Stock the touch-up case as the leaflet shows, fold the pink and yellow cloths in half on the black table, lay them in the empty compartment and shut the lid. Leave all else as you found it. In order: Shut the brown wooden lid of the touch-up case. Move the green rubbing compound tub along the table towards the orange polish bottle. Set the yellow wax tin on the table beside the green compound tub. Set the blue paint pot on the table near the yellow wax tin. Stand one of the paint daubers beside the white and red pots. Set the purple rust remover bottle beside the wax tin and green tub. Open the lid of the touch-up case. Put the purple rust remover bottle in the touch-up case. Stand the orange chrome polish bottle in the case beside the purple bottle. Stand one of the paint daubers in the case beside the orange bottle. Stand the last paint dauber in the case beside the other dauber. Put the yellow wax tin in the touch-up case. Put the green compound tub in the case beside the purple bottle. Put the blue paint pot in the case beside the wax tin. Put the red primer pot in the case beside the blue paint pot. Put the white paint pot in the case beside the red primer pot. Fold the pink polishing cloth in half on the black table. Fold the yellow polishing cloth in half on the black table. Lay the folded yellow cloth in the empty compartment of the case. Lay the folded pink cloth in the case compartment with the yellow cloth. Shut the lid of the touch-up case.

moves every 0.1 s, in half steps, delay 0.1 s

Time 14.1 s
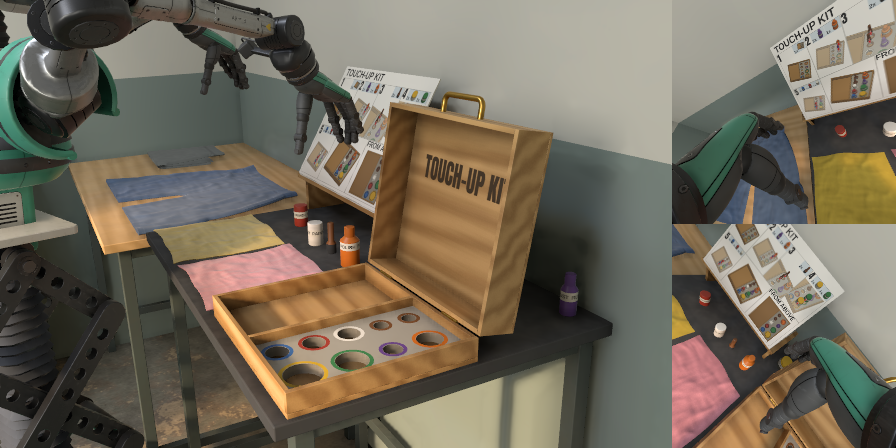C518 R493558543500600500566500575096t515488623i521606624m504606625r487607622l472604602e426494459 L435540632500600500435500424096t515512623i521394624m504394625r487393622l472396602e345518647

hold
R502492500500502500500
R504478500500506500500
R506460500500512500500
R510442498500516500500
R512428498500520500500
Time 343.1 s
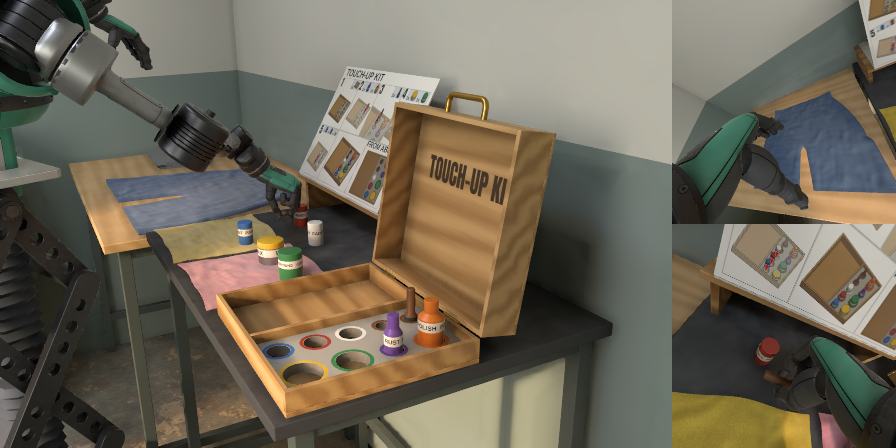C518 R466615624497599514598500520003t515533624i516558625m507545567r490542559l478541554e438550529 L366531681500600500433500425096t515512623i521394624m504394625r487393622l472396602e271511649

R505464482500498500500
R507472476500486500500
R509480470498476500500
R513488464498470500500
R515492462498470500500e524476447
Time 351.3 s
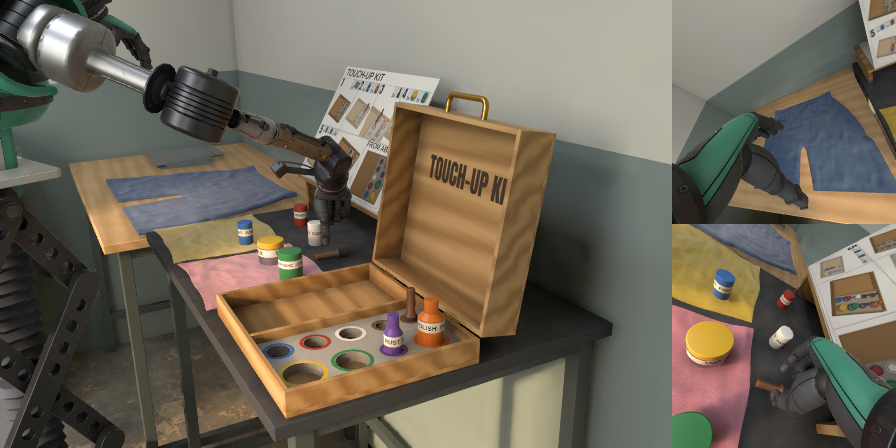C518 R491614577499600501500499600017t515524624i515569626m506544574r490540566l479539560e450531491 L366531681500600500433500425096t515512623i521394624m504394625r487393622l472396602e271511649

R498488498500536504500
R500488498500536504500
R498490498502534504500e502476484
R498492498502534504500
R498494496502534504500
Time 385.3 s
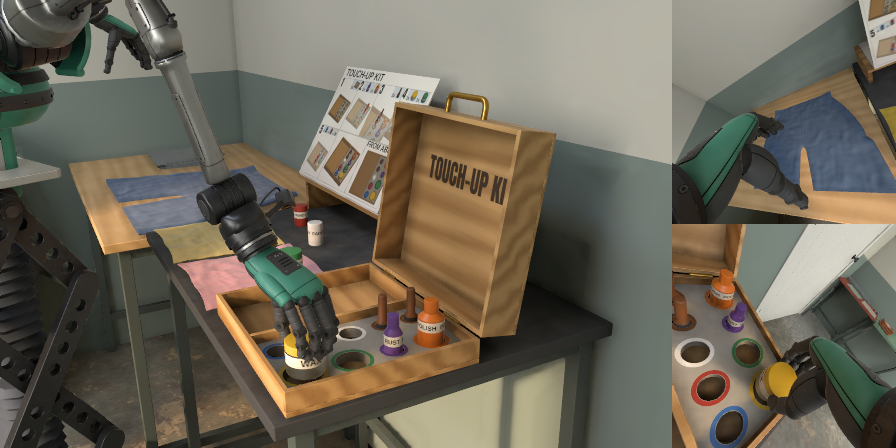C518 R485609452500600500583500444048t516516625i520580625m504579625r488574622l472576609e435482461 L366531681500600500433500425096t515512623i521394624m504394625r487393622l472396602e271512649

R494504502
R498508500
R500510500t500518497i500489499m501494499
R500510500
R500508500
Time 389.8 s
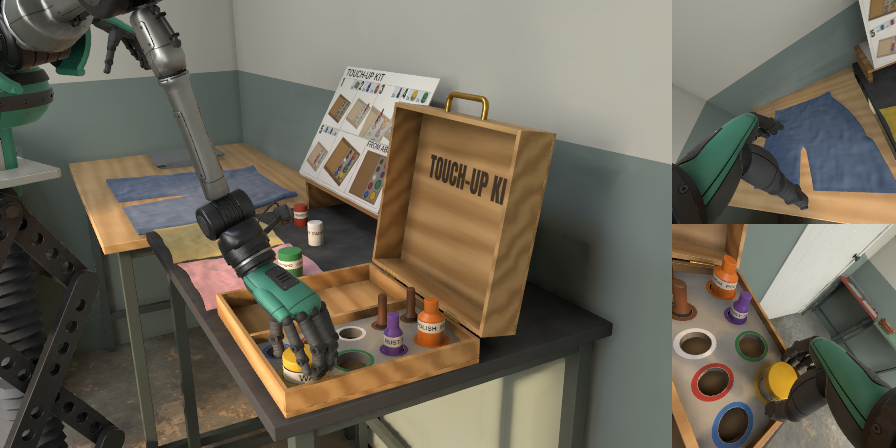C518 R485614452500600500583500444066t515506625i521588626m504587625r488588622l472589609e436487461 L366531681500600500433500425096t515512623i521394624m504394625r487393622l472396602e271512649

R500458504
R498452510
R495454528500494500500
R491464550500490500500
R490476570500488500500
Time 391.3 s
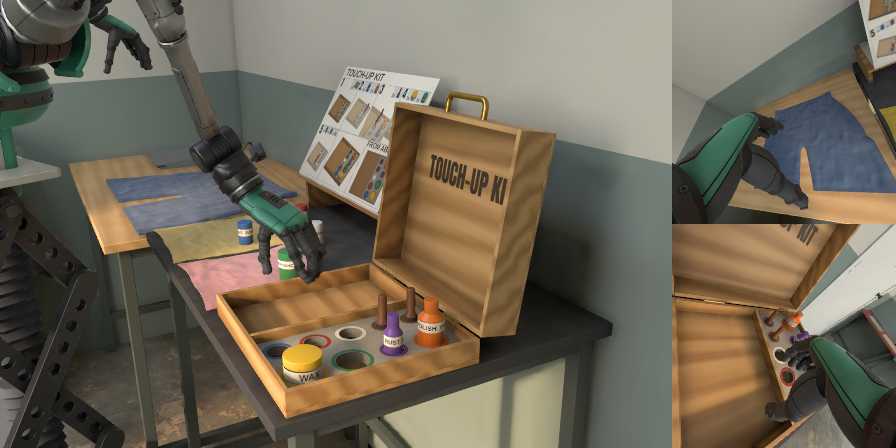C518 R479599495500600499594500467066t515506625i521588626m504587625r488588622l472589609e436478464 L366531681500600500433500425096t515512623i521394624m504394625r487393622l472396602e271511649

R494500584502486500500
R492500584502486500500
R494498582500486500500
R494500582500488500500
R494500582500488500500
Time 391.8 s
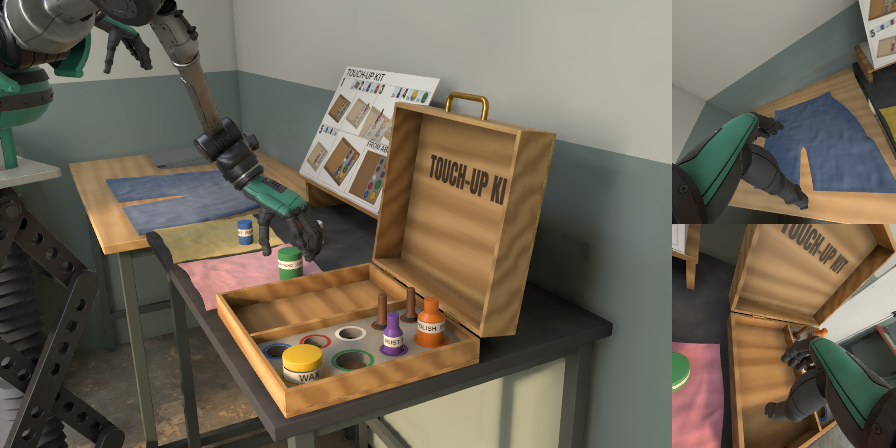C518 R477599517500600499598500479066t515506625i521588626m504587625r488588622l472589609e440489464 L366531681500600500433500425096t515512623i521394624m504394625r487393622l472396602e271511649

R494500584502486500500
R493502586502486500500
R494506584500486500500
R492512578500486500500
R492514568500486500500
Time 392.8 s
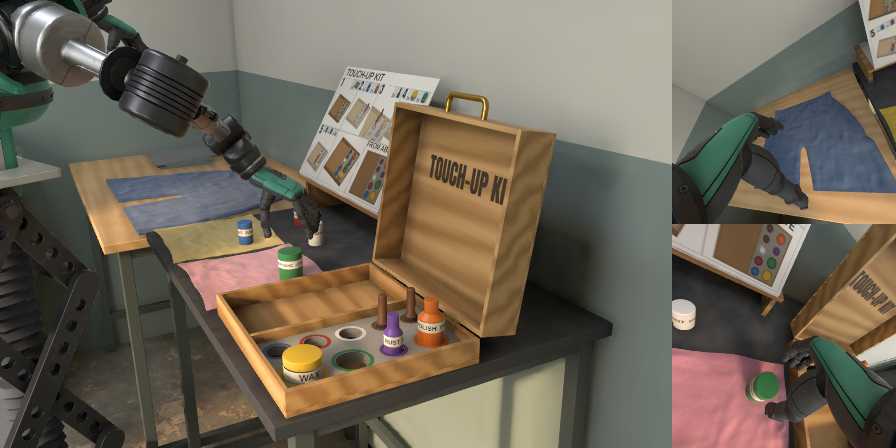C518 R474603552500600500600500501066t515506625i521588626m504587625r488588622l472589609e443526471 L366531681500600500433500425096t515512623i521394624m504394625r487393622l472396602e271511649

hold
hold
R500504498
R500508498
R500514500
R500518500
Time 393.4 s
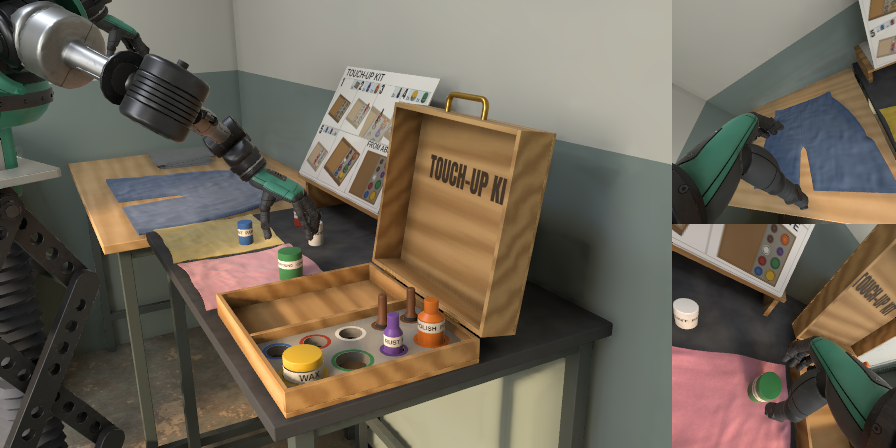C518 R474604553500600499600500501066t515506625i521588626m504587625r488588622l472589609e443527472 L366531681500600500433500425096t515512623i521394624m504394625r487393622l472396602e271511649

R498524498502500500500
R498526498
R498526500
R500524500
R500522498
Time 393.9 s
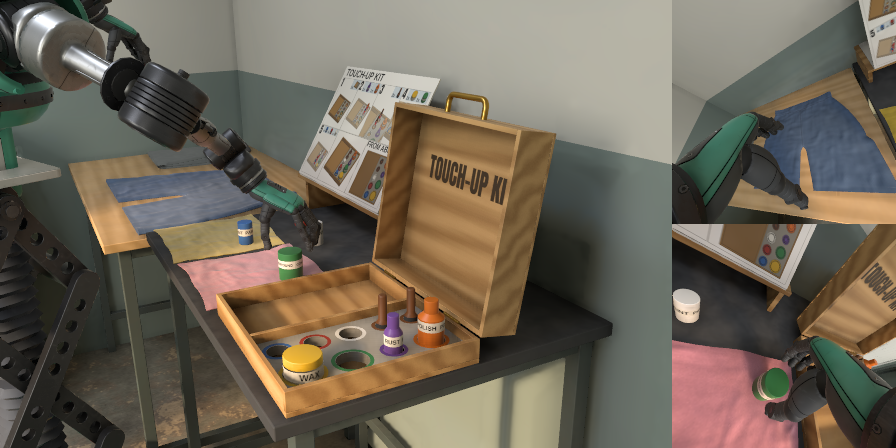C518 R473610553500600500600500501066t515506625i521588626m504587625r488588622l472589609e442530472 L366531681500600500433500425096t515512623i521394624m504394625r487393622l472396602e271511649

R500518500
R500514500
R500508500
hold
R500500500
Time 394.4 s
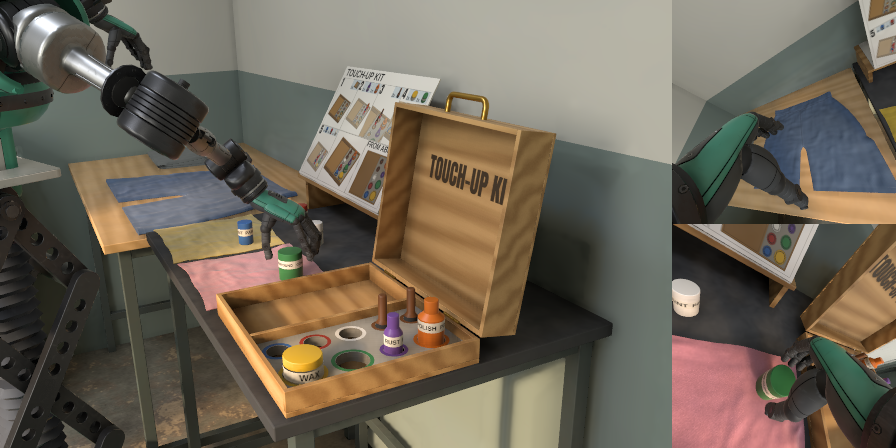C518 R473614552500600500600500501066t515506625i521588626m504587625r488588622l472589609e441532473 L366531681500600500433500425096t515512623i521394624m504394625r487393622l472396602e271511649

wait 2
Rt500504500i500495500m500494500r500495500l500496500
Rt500510500i500490500m500489500r500489500l500491500
Rt500510500i500489500m500488500r500489500l500491499
Rt500510500i500494500m500495500r500495500
Rt500503500i500495500m500496500r500495500l500500499
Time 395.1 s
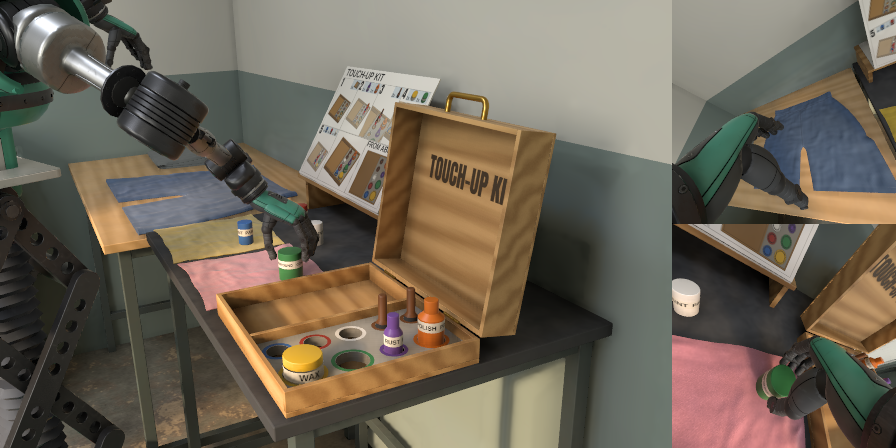C518 R473614552500600500600500501046t515515625i521577626m504576626r488578622l472579609e441532473 L366531681500600500433500425096t515512623i521394624m504394625r487393622l472396602e271511649

Rt500498500m500499500l500498500
Rt500505499i500496499m500497499r500493500l500494500
Rt500514498i500494499m500497499
Rt501520496i500492498m500495498l500496500
Rt501518497m500495499
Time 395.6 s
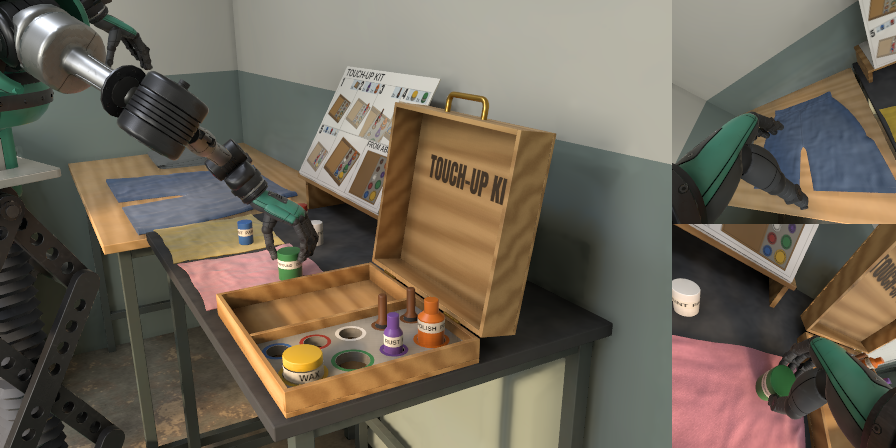C518 R473614552500600500600500501042t515518624i521575625m504575625r488570622l472573609e441532473 L366531681500600500433500425096t515512623i521394624m504394625r487393622l472396602e271511649

Ri499489498m500492498r500498500l500497500
Rt501516497m500492499
Rt501515497i499490499m500493499
Rt501513498i500491499m501494499
Rt501511498i500492499m501495499
Rt500509499i500494499m501496499
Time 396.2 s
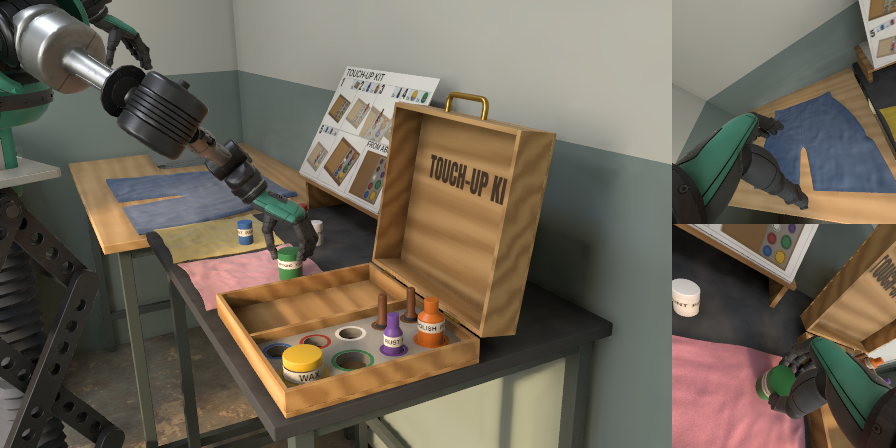C518 R473614552500600500600500501041t515518625i521575626m504574626r488568622l472570609e441532473 L366531681500600500433500425096t515512623i521394624m504394625r487393622l472396602e271511649

Rt500507499i500495499m500496499
R498496500t500506499i500496499
R498486498t500506499
R498470498m500497499
R496456498t500509499i499495500m500497499
R496448494t500511498m500496499
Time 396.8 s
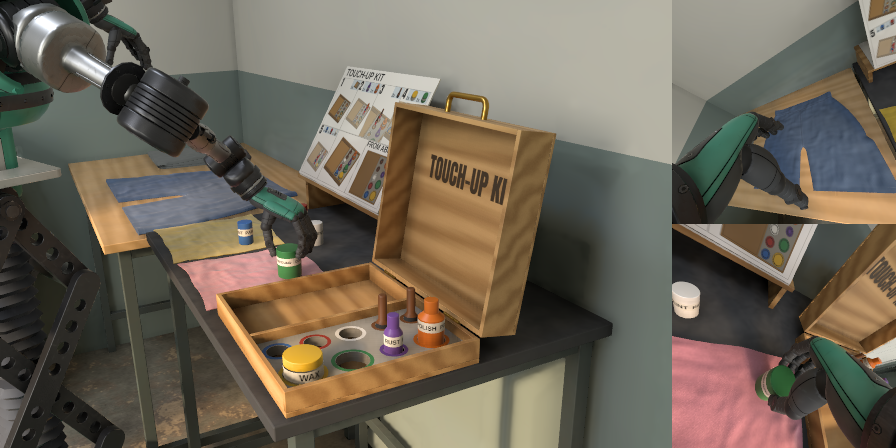C518 R473612552500600500600500501042t515517624i521574625m504574625r488568622l472570609e442531472 L366531681500600500433500425096t515512623i521394624m504394625r487393622l472396602e271511649

R498450486t500512498i500494499
R503458476500504502500t501510499
R505470462500508502500t500508499i500495499
R509480450500512500500
R512490440500514500500t500508499m501497499
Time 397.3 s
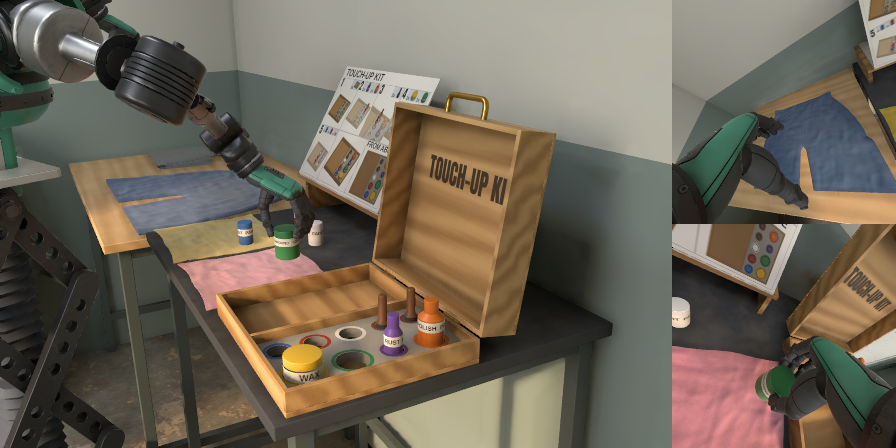C518 R473601547500600501600500498042t515517624i521574625m504574625r488568622l472570609e443519468 L366531681500600500433500425096t515512623i521394624m504394625r487393622l472396602e271511649

R514496436500514500500
R514498434500514500500
R514498434500514500500
R514496436500512500500
R514498434498512500500
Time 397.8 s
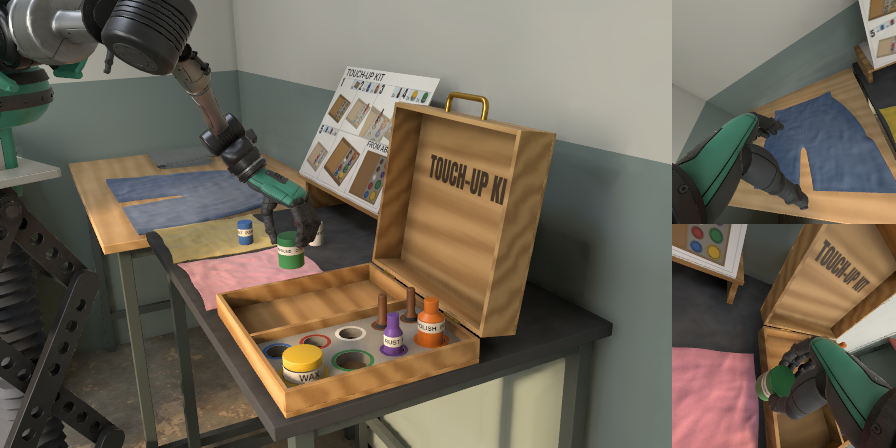C518 R477599531500600501599500486042t515517624i521574625m504574625r488568622l472570609e443501465 L366531681500600500433500425096t515512623i521394624m504394625r487393622l472396602e271511649

R514498434498514500500t501509499m500496499
R514498436500514500500
R516496436500514502500
R518498437500512502500
R520498437500512500500
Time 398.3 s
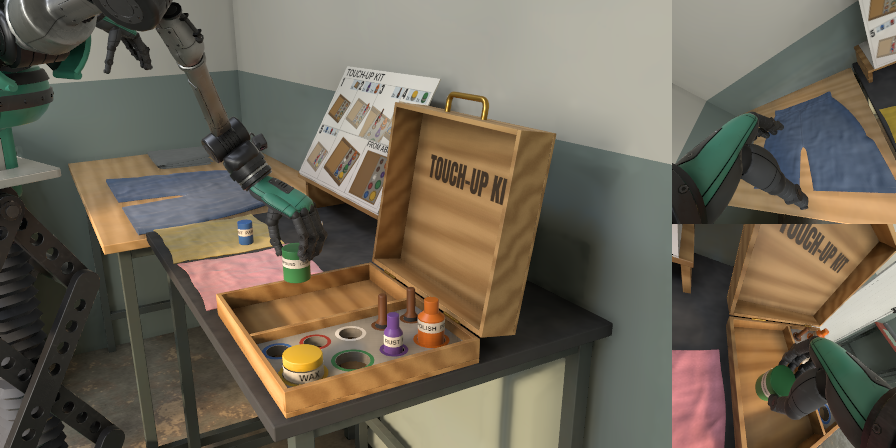C518 R480599514500600501597501474042t516517624i521574625m504574625r488568622l472570609e440488465 L366531681500600500433500425096t515512623i521394624m504394625r487393622l472396602e271511649

R520500437498512500500
R522498439498512500500
R524500441500510500500
R526500439500510500500
R526500439500510500500
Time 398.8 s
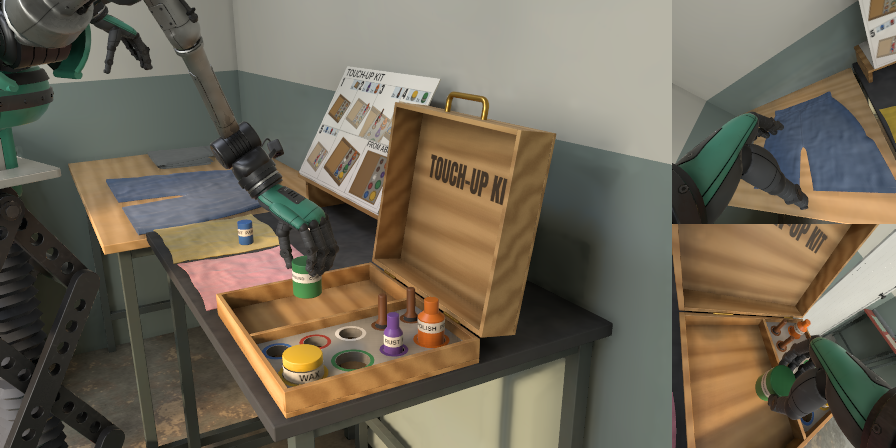C518 R486599498499600501593501464042t516517624i521574625m504574625r488568622l472570609e438481465 L366531681500600500433500425096t515512623i521394624m504394625r487393622l472396602e271511649

R526500439498512500500
R526500439498512500500
R526500439500510500500
R526500441500510500500
R526500439500512500500
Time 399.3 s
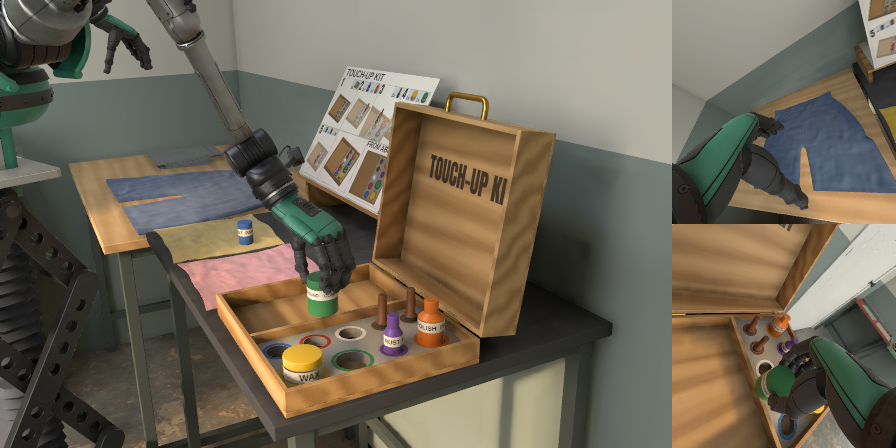C518 R493600482499600500590501455042t516517624i521574625m504574625r488568622l472570609e437479465 L366531681500600500433500425096t515512623i521394624m504394625r487393622l472396602e271511649

R526500439500512500500
R526500437498510498500
R526504439498510498500
R524508439500512500500e510512506
R519514453500510500500
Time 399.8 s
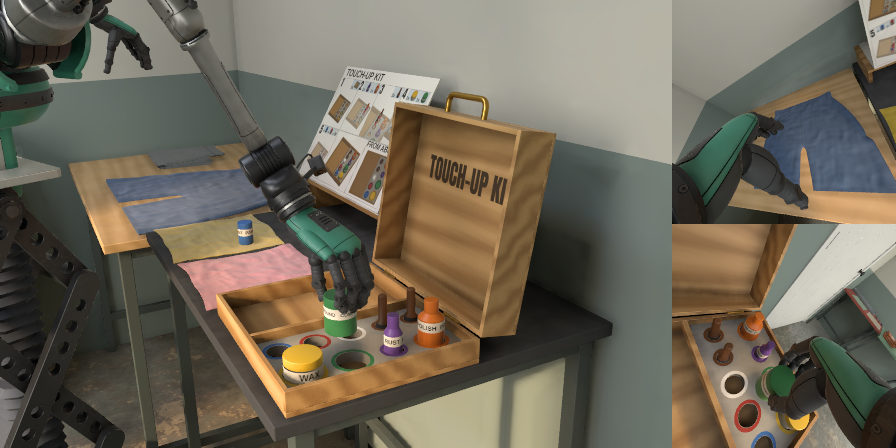C518 R499600466500600500585500447042t516517624i521574625m504574625r488568622l472570609e437480465 L366531681500600500433500425096t515512623i521394624m504394625r487393622l472396602e271511649

R511520472
R504522490
R500520498
R500512500
hold
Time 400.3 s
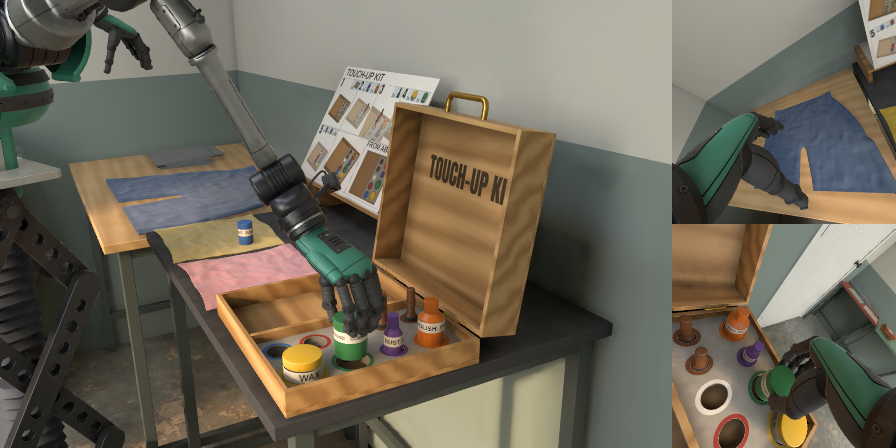C518 R502605459500600500582500443042t516517624i521574625m504574625r488568622l472570609e439484465 L366531681500600500433500425096t515512623i521394624m504394625r487393622l472396602e271512649

hold
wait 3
R502500500
R502504500
R502506500
R500508502
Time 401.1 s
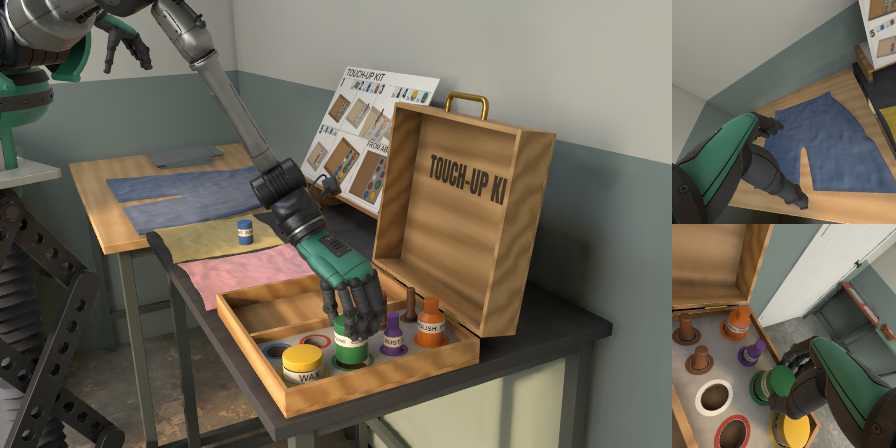C518 R502607459500600500582500443042t516517624i521574625m504574625r488568622l472570609e439486464 L366531681500600500433500425096t515512623i521394624m504394625r487393622l472396602e271512649

R500508502
R498508500
R500506500
R500506500
R500506500
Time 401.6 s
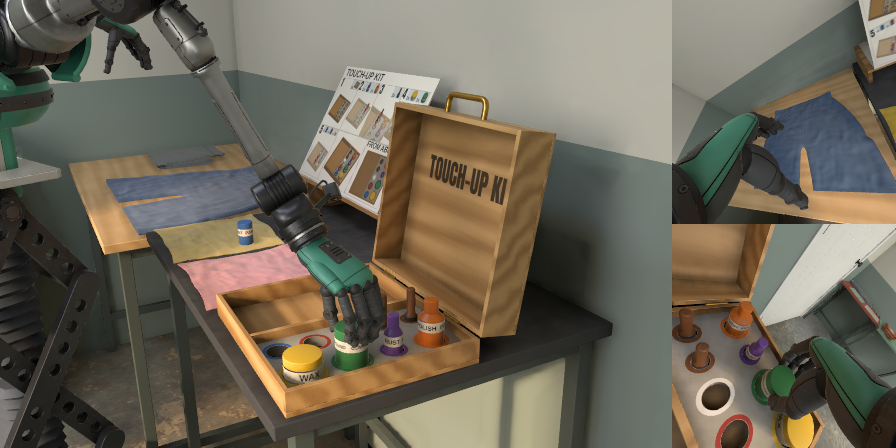C518 R502609460500600500582500443042t516517624i521574625m504574625r488568622l472570609e439488464 L366531681500600500433500425096t515512623i521394624m504394625r487393622l472396602e271512649

R500508500
R500508500
R500508500
R500506500
R498508500
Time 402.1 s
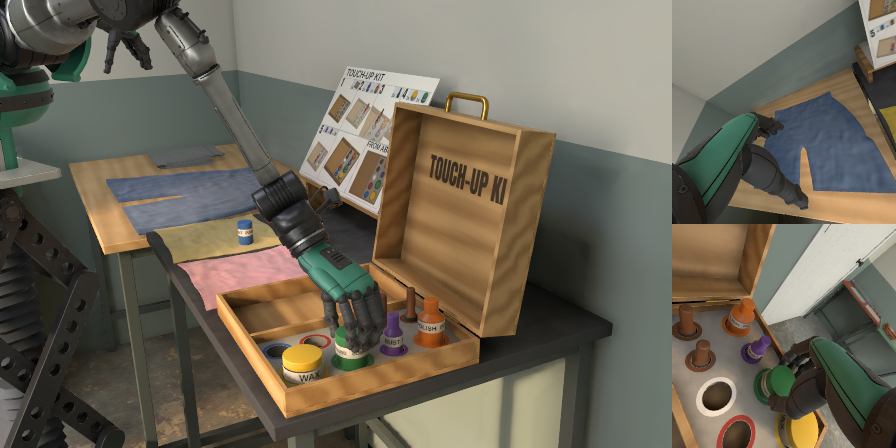C518 R503611460500600500582500443042t516517624i521574625m504574625r488568622l472570609e440490464 L366531681500600500433500425096t515512623i521394624m504394625r487393622l472396602e271512649

R500508500
R500506500
R500498500
hold
hold
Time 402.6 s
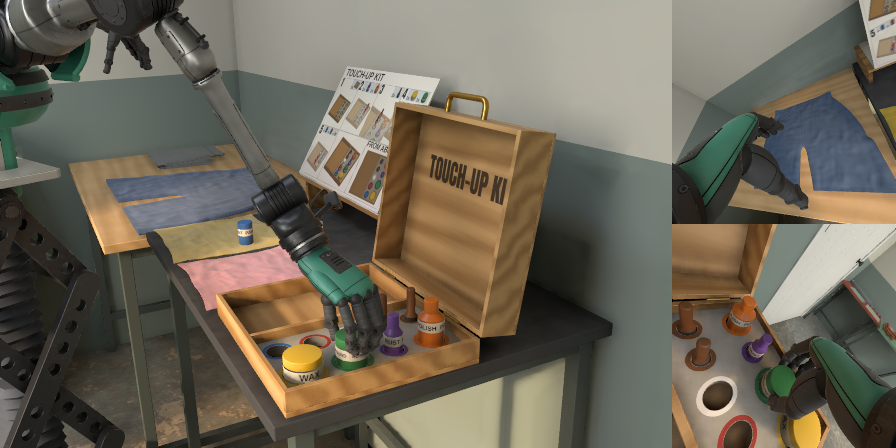C518 R502612460500600500582500443042t516517624i521574625m504574625r488568622l472570609e440491464 L366531681500600500433500425096t515512623i521394624m504394625r487393622l472396602e271512649

hold
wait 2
Rt500506499i500497499m500498499
R500500500502500500500t500501500i500499500m500499500
Rt500499500i500501500m500501500r500501500l500501500
Rt500499500i500502500m500502500r500502500l500502500
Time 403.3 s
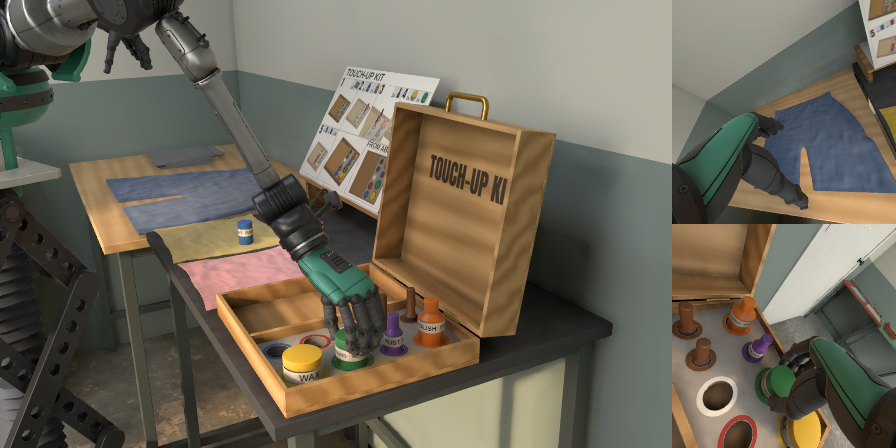C518 R503612460500600501582500443043t516516624i521575625m504574625r488568622l472570609e440491464 L366531681500600500433500425096t515512623i521394624m504394625r487393622l472396602e271512649

Rt500498500i500502500m500503500r500503500l500503500
Rt500498500i500503500m500503500r500503500l500503500
Rt500495500i500506500m500506500r500509500l500509500
Rt500496500r500512500l501510500
Rt500498500m500504500l501507500
Rl500505500
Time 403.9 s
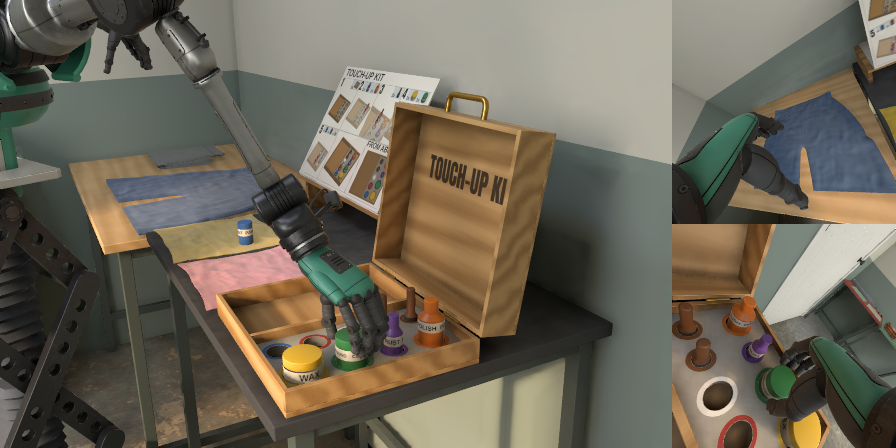C518 R503612460500600501582501443055t515511625i521582625m504581625r488580622l473581609e440491464 L366531681500600500433500425096t515512623i521394624m504394625r487393622l472396602e271512649

hold
hold
R498488500
R498474500
R498458504
R496450510
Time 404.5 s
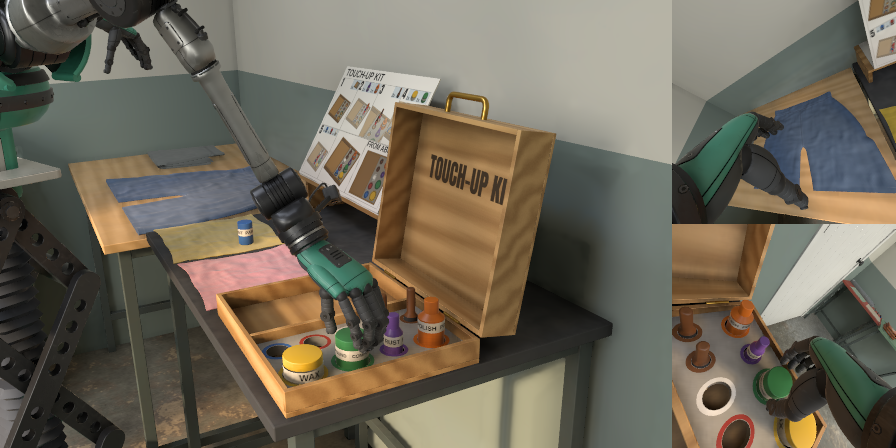C518 R502609460500600501582500443056t515511625i521582625m504582625r488583622l472585609e439489464 L366531681500600500433500425096t515512623i521394624m504394625r487393622l472396602e271512649

R487454530500494500500
R476466551500486500500
R470480569500482500500
R468490575500482500500
R468494579500482500500
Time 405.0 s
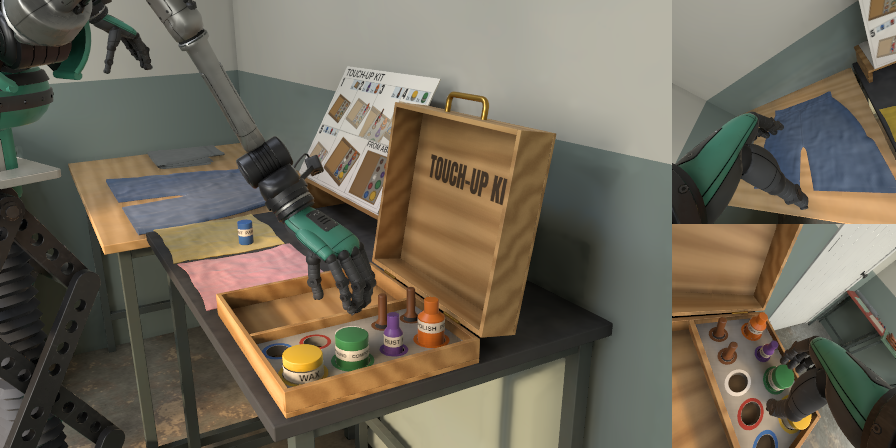C518 R497600471500600501587500451056t515511625i521582625m504582625r488583622l472585609e437479465 L366531681500600500433500425096t515512623i521394624m504394625r487393622l472396602e271512649

R468494579500482500500
R466494579500482500500
R466494579500482500500
R466494579500482500500e506504504
R466496579500482500500e508508504
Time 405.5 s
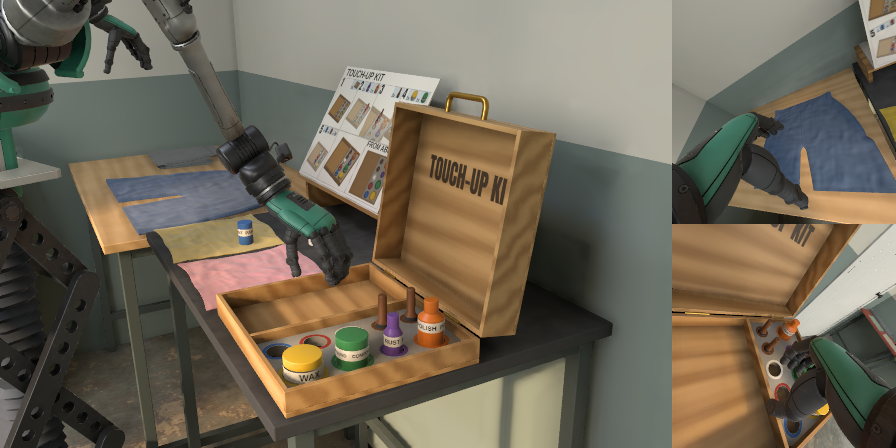C518 R489599492501600500594500466056t515511625i521582625m504582625r488583622l472585609e436479464 L366531681500600500433500425096t515512623i521394624m504394625r487393622l472396602e271512649

R466496579500482500500e510514504
R468496579500482500500
R468496579500482502500
R468500579502482502500
R468502579502482500500
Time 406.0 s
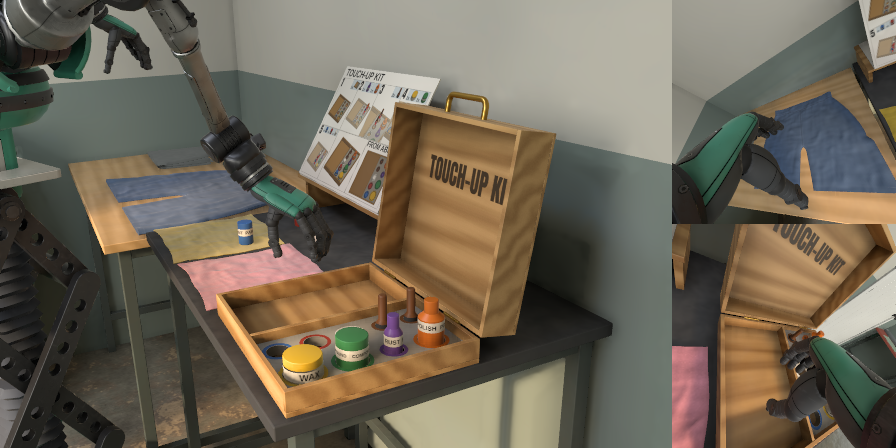C518 R480598512500600500598500481056t515511625i521582625m504582625r488583622l472585609e439483465 L366531681500600500433500425096t515512623i521394624m504394625r487393622l472396602e271512649

R470502579500482500500
R470502579500482500500
R470502579500482500500
R468504579500482500500
R468504579500482500500
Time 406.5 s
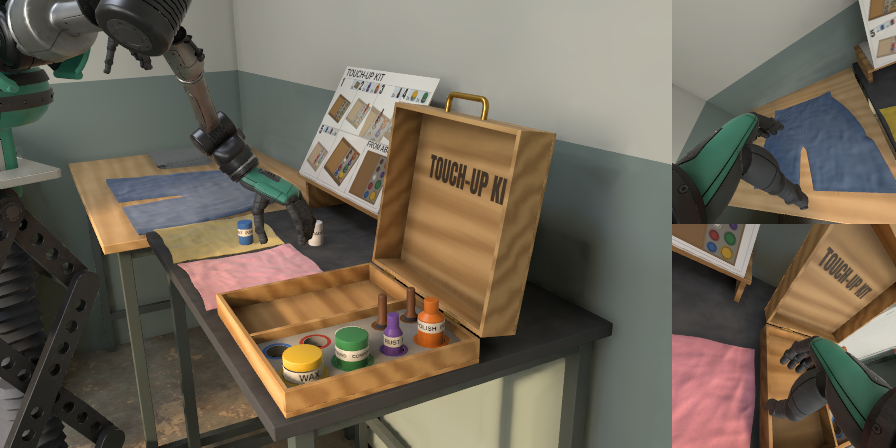C518 R472598533500600500600500498056t515511625i521582625m504582625r488583622l472585609e442497465 L366531681500600500433500425096t515512623i521394624m504394625r487393622l472396602e271512649

R468502579500482500500
R470502581500482500500
R470502581502482500500
R470504579502482500500
R470502579500482500500
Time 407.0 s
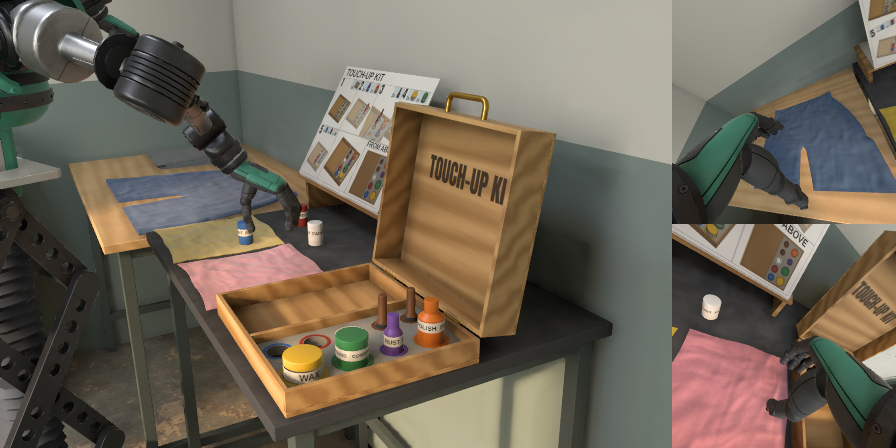C518 R464599554500600500599500514056t515511625i521582625m504582625r488583622l472585609e443520468 L366531681500600500433500425096t515512623i521394624m504394625r487393622l472396602e271512649

R470502579500482500500
R468502579500482500500
R468504579500482500500
R468504579500482500500
R470504579502482500500
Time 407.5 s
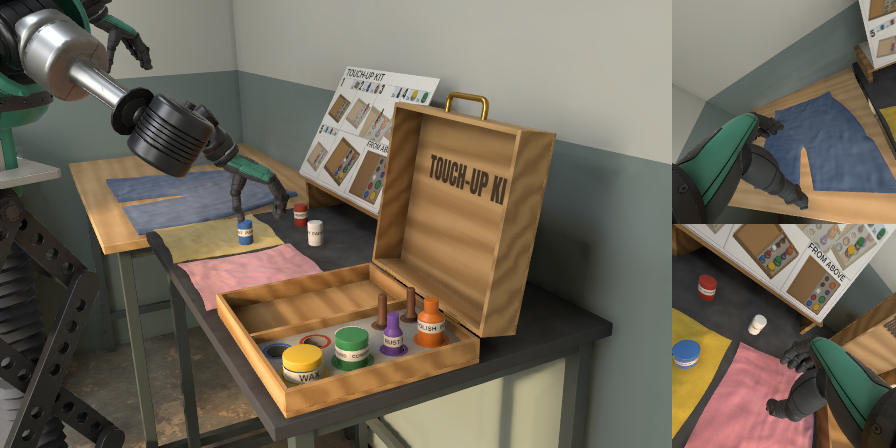C518 R456600574500600499595500530056t515511625i521582625m504582625r488583622l472585609e441540480 L366531681500600500433500425096t515512623i521394624m504394625r487393622l472396602e271512649

R470506579502482500500
R470508579500482500500
R470514577500484500500e492532568
R470518575500486500500e492526566
R474518569502488498500
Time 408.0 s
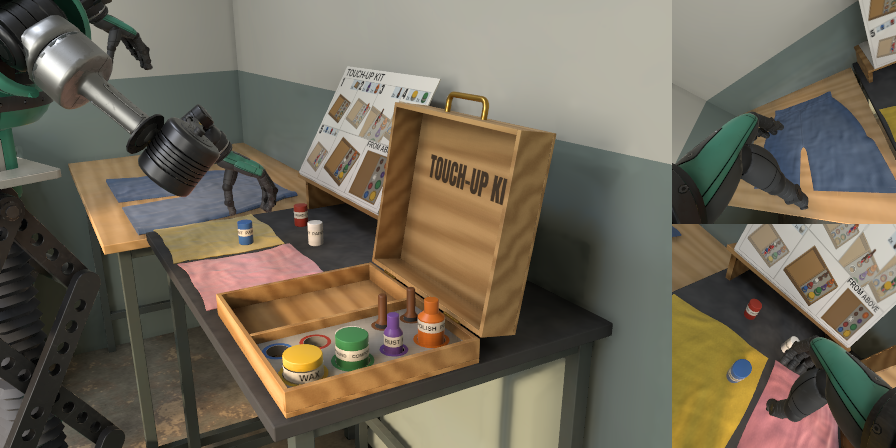C518 R448602595500600499590501544056t515511625i521582625m504582625r488583622l472585609e439552497 L366531681500600500433500425096t515512623i521394624m504394625r487393622l472396602e271512649

R476516559502490500500
R485512542502492500500
R489508526
R496502512500498500500
hold
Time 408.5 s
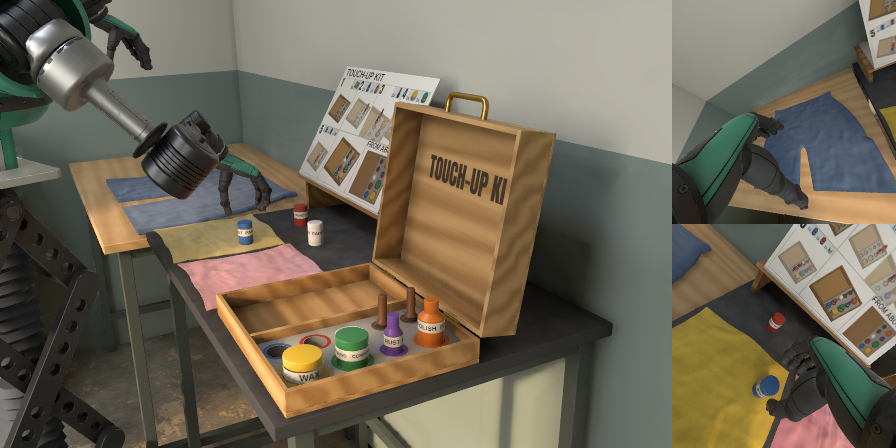C518 R444606607500600500586500550056t515511625i521582625m504582625r488583622l472585609e436556509 L366531681500600500433500425096t515512623i521394624m504394625r487393622l472396602e271512649

hold
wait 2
R500504498t500504500i500497500m500497500r500497500l500497500
R500510498i500498500m500499500
R500518498t500510499i500495500m500498500
R500522498t500502500i500499500
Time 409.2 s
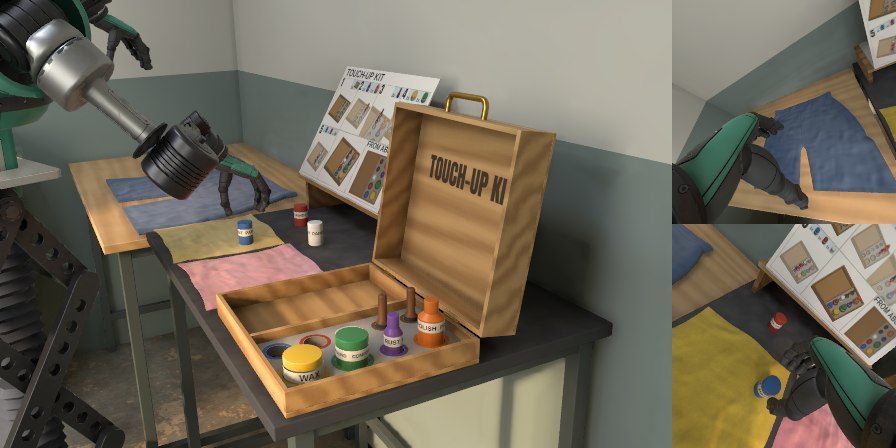C518 R444607607500600500586500550052t515513625i521580625m504581625r488581622l472582609e436557509 L366531681500600500433500425096t515512623i521394624m504394625r487393622l472396602e271512649

R500526498t500498500
R500528498502500498500m500499500
R500526496
R498522496
R500516498
